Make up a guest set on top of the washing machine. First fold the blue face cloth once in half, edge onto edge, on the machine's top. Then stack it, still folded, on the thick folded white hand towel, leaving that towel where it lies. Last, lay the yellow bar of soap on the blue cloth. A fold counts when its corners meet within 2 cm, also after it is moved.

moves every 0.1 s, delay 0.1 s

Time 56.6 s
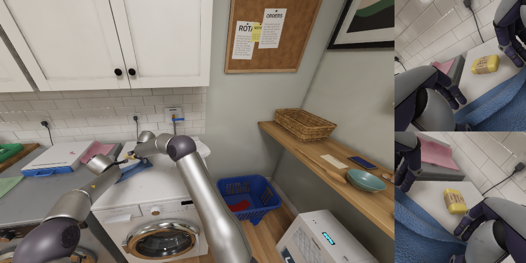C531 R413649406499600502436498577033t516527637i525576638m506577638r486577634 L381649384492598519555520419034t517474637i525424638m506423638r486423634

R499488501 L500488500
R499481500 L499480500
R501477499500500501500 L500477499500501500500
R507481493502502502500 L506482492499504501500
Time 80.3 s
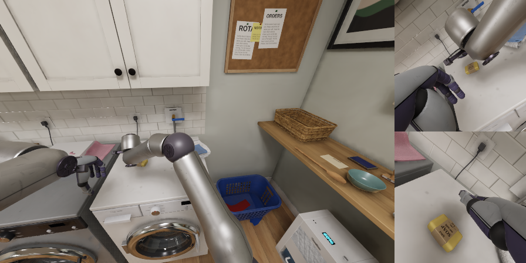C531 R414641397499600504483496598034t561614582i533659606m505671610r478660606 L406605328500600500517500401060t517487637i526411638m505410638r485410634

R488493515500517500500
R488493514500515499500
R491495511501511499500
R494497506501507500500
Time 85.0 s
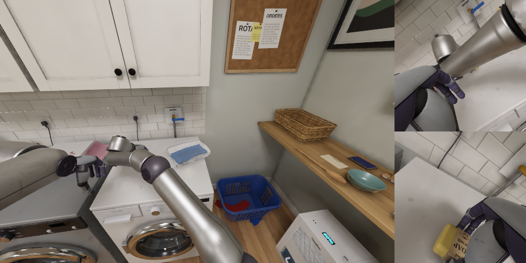C531 R407648406501600503515497599046t517519637i525581638m505582638r485582634 L406604328500600500517500401060t517487637i526411638m505410638r485410634

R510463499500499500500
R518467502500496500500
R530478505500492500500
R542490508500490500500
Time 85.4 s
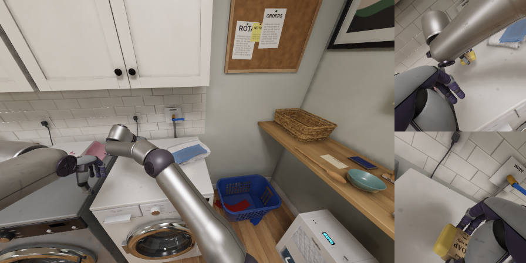C531 R412633406500600503510497599046t517519637i525581638m506582638r485582634 L406604328500600500517500401060t517487637i526411638m506410638r485410634

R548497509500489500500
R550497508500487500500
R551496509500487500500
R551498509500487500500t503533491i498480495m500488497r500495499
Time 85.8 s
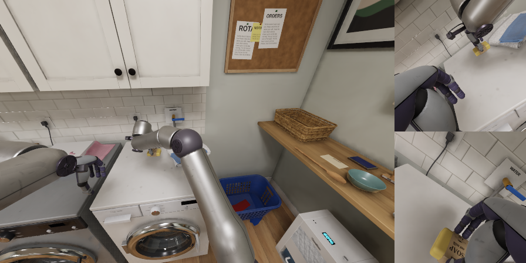C531 R433631410500600504492496600021t517536634i524571636m505576636r486579633 L406604328500600500517500401060t517487637i526411638m505410638r485410634

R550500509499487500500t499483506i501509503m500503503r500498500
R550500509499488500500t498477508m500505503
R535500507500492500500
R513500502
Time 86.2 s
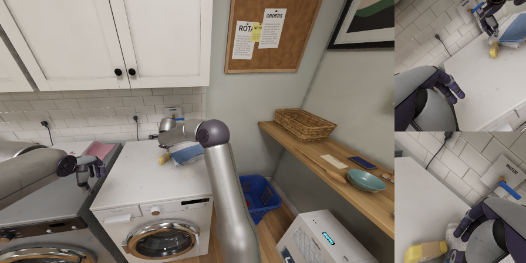C531 R455631414499600503474497597027t517531637i525574638m505575638r486577633 L406604328500600500517500401060t517487637i526411638m506410638r485410634

Rt500498500
hold
R500500500500500500500t500499500i500501500m500501500r500501500
R498501500500497500500t500493500i501507500m500507500r499507500
R496501499500494500500t500488500i501512500m500512500r499512500
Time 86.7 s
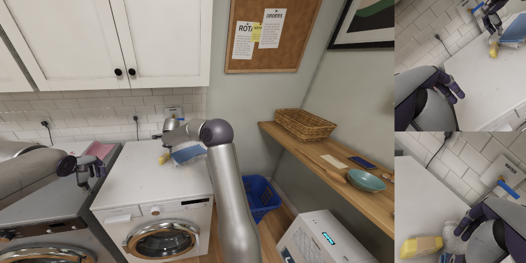C531 R456631414499600503473496596032t516527637i525576638m506576638r486577633 L406604328500600500517500401060t517487637i526411638m505410638r485410634

R493502498500490500500t500483500i502516500m500516500r499514501
R491503498500486500500t500486500i501513500m500514500r499513500
R489504498500484500500
R488504498500484500500
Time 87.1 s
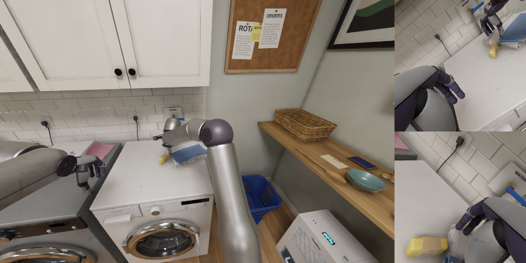C531 R453632413498600503459496591064t516511637i526592638m506592638r485592634 L406604328500600500517500401060t517487637i526411638m505410638r485410634

R488503498500484500500m500501500
R489504497500483499500
R489504497500483499500
R488506497500483500500
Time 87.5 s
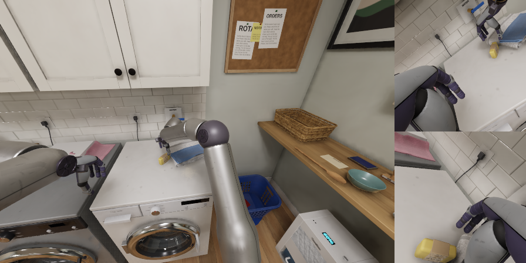C531 R448633412498600503438496578071t516508637i526595638m505596638r484596633 L406604328500600500517500401060t517487637i526411638m505410638r485410634

R489510498500485500500
R492516499500488500500
R495520500500492500500
R498522500500496500500
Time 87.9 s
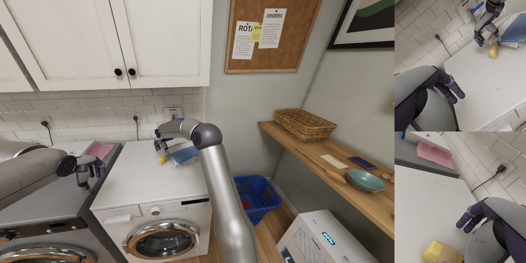C531 R444638412497600502422496562071t516508637i526595638m505596638r484596633 L406604328500600500517500401060t517487637i526411638m506410638r485410634

R497519502500498500500
R494513504
R491504506500499500500
R490498507
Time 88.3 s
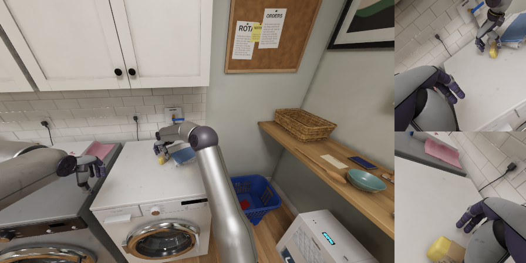C531 R442646412497600502419497559071t516508637i526595638m505596638r484596633 L406604328500600500517500401060t517487637i526411638m506410638r485410634

R490495507
R490494507
R491494507
R493496505
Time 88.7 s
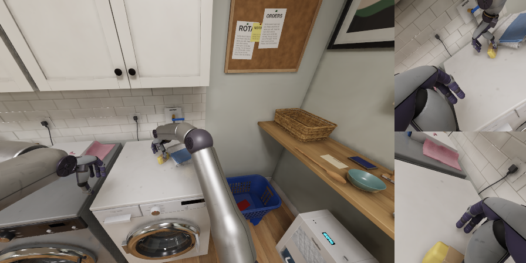C531 R437644416497600502419497558071t516507637i526595638m506596638r484596633 L406604328500600500517500401060t517487637i526411638m505410638r485410634

hold
R499499501
hold
hold
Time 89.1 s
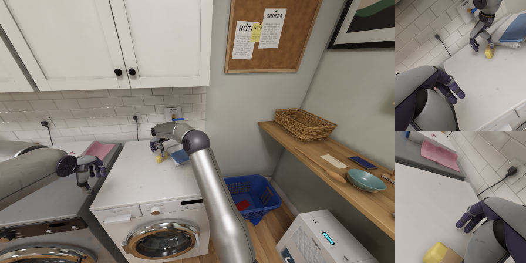C531 R435643417497600502419496558071t516507637i526595638m505596638r484596633 L406604328500600500517500401060t517487637i526411638m506410638r485410634

R502501499500501500500t500502500i500498500m500497500r500497500
R504501497500502500500t500508500i499492500m500492500r501491500
R505502497499503499500t500511500i499489500m500488500r501488500
R506503496499503499500t500511500i499489500m500488500r501488500
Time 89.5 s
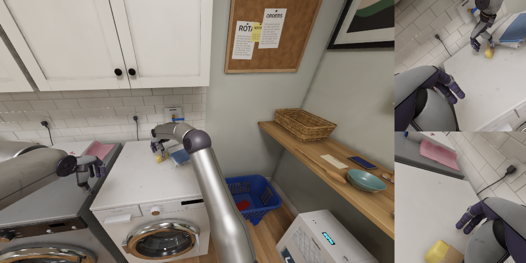C531 R437643416498600502420497560062t516512637i526590638m506591638r485590634 L406604328500600500517500401060t517487637i526411638m506410638r485410634

R506505496500503500500t500510500i499488500m500488500r501488500
R506505496500503500500t500510500i499487500m500488500r501488500
R504505496500503499500t500510500i499487500m500488500r501488500
R503504497t500511500i499487500m500488500r501488500
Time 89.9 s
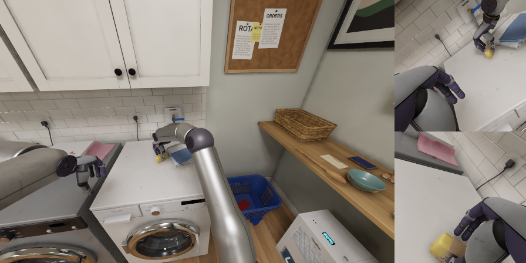C531 R439645414498600501423498564034t516524637i525575638m505575638r486575634 L406604328500600500517500401060t517487637i526411638m505410638r485410634

R502504498499501500500t500511500i499493500r501493500
R502502499t500506500i500498500m500494500r500495500
Rt501507498i500495498m500499499r500499500
Rt502519494i499487496m500495497r500497499
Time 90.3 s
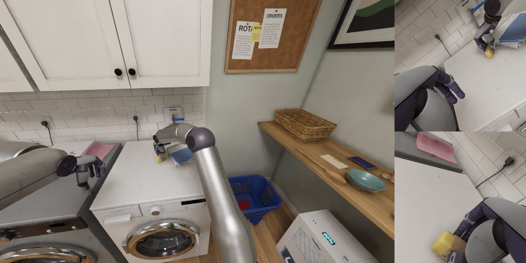C531 R440646414499600501424498565022t516529638i524569639m506568639r487567634 L406604328500600500517500401060t517487637i526411638m506410638r485410634

R500503500t503530489i498481493m500492496r500496498
Rt503532488i498480493m500491496r500495498
Rt503533488i498479492m500489496
Rr500496499
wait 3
R499497496
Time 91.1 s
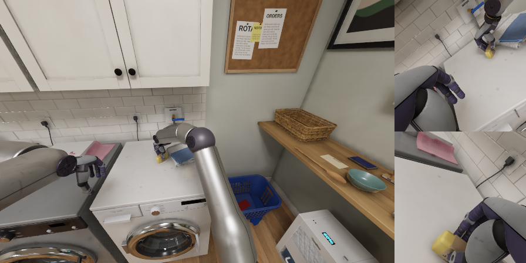C531 R440646414499600501424498565020t517531637i524567638m505567638r487566634 L406604328500600500517500401060t517487637i526411638m505410638r485410634

R498493490499501499500
R499491485497503497500
R502493481493505494500t502532488m500491496
R503496479490506492500
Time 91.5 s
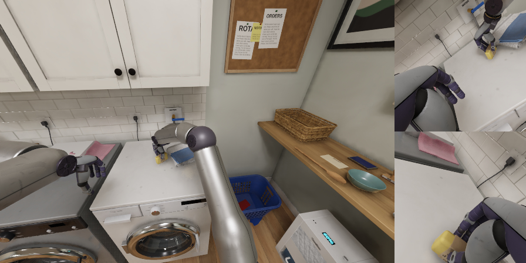C531 R440644410501600499425501566020t517531637i524567639m506567638r487566634 L406604328500600500517500401060t517487637i526411638m506410638r485410634

R504499480489507492500
R504501479489507491500
R505501480489507491500
R504502479489507491500
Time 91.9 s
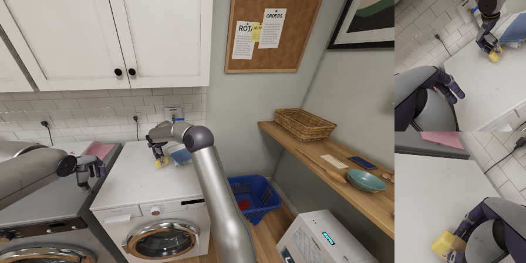C531 R442644400512598482434521572020t517531637i524567639m506567638r487566634 L406604328500600500517500401060t517487637i526411638m505410638r485410634

R505502480489507491500
R505502480489507491500t501531489i498480493
R505502480489507491500
R505502479489507491500
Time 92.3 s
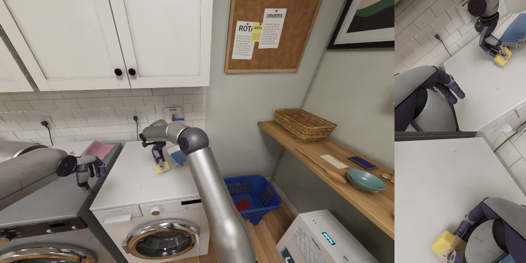C531 R445644390522591465446541573020t517531637i524567639m506567638r487566634 L406604328500600500517500401060t517487637i526411638m505410638r485410634

R505502480489507492500
R504503483490506493500t501529489i498481493
R503504487492505494500t501529490
R502506492496503496500t501528490i499482493
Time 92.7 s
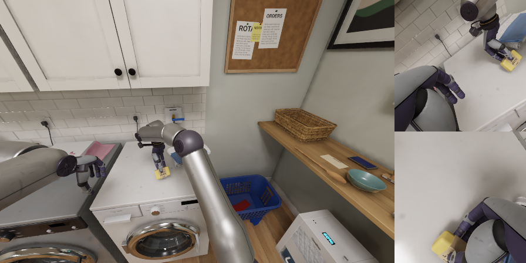C531 R447645381528581448460559570020t517531637i524567639m506567638r487566634 L406604328500600500517500401060t517487637i526411638m505410638r485410634

R501508497498501498500m500492496
R500505500
hold
R500500500t502530489i499482493m500491496
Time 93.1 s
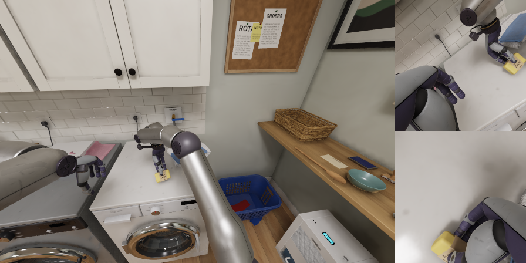C531 R448647378529577444464563569020t516530637i524566639m506567638r487566634 L406604328500600500517500401060t517487637i526411638m506410638r485410634

Rt502531489
Rt501524492i499486495m500493497r500497499
R500501500t500508498i500495498m500498499r500499500
Rt500499500i500501500m500501500r500501500
R500501501t500499500i500502500m500502500r500501500
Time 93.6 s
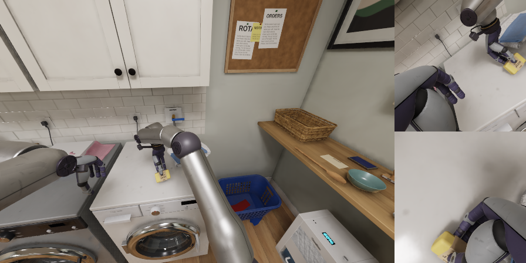C531 R448647379529578444464563569021t516529637i524567638m506567638r487567634 L406604328500600500517500401060t517487637i526411638m505410638r485410634

R499500502t500499500i500502500m500502500r500502500
R498498503t500498500i500502500m500502500r500503500
R498497503t500496500i501507500m500506500r499507500
R498497504t500492500i501511500m500511500r499509499
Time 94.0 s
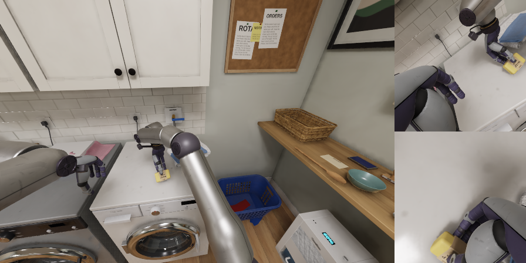C531 R447647380529578444464563569026t516527637i524570639m505570638r487570634 L406604328500600500517500401060t517487637i526411638m505410638r485410634

R497498506t500489499i501515499m500514499r499510500
R497498506t501486499i502516499m500515499r499515500
R497497506t501485500i501516500m500516500r498518500
R497497507t500491500
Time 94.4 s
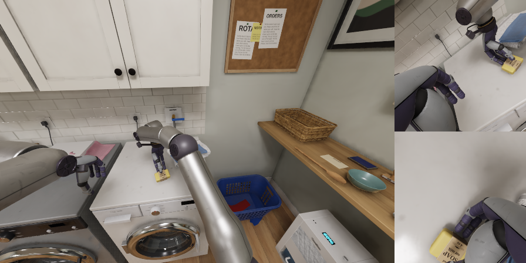C531 R446646382529578444464563569057t516514637i526588638m506586638r485585634 L406604328500600500517500401060t517487637i526411638m506410638r485410634

R497498506r499508500
R497497504
R498497503
R499497501502500501500
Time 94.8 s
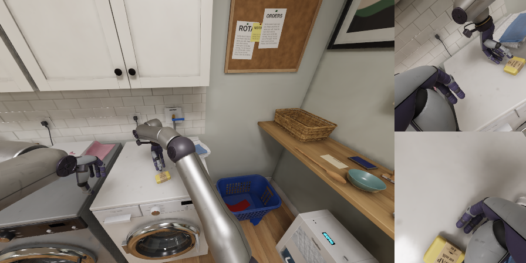C531 R445645384529578444464563569071t516507637i527596639m506595638r484596634 L406604328500600500517500401060t517487637i526411638m505410638r485410634

R501497498505500503500
R503494496509500505500
R504492494513500506500
R504492492515500507500
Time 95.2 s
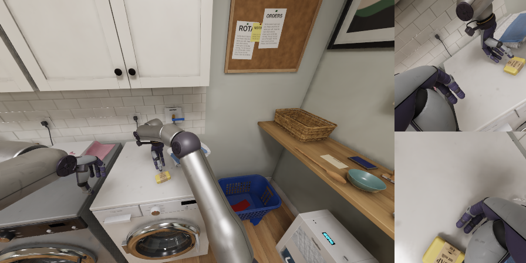C531 R445643384525584452461554575071t516507637i527596639m505595638r484596634 L406604328500600500517500401060t517487637i526411638m506410638r485410634

R504494492515500508500
R505497492515500508500
R505498492515500508500
R505499492515500508500
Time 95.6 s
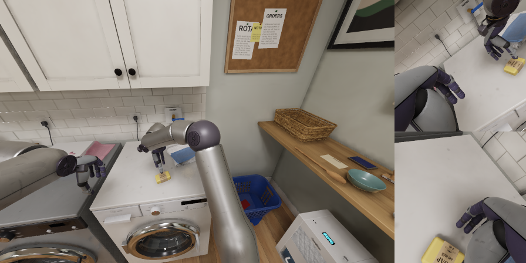C531 R447641381515595473456530585072t516507637i527596639m506595638r484596634 L406604328500600500517500401060t517487637i526411638m505410638r485410634

R505500491514500508500
R504500490513500507500
R503500491512500507500
R503501493510500506500
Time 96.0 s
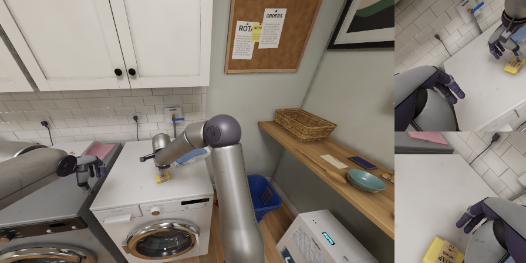C531 R448641378504600494454507588072t516507637i527596639m505595638r484596634 L406604328500600500517500401060t517487637i526411638m505410638r485410634

R502501495507500504500
hold
R500500500501500501500
hold
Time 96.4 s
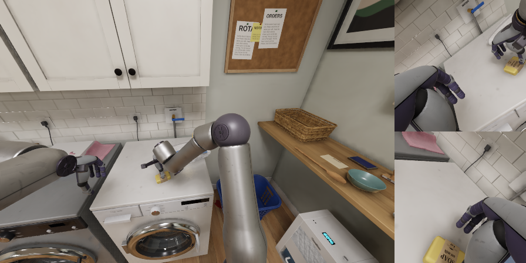C531 R449641377499600503454497589072t516507637i527596639m505595638r484596634 L406604328500600500517500401060t517487637i526411638m506410638r485410634

hold
R501505499
R503510498
R503515498
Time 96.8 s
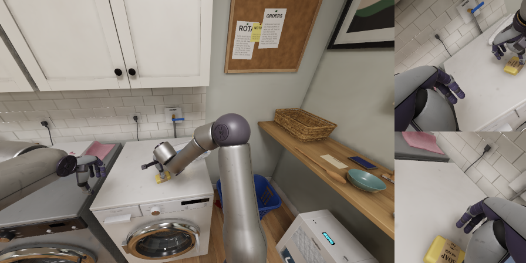C531 R449643376499600503454496588072t516507637i527596639m506595638r484596634 L406604328500600500517500401060t517487637i526411638m506410638r485410634

R503517498
R501517499
R501516500
R500514500
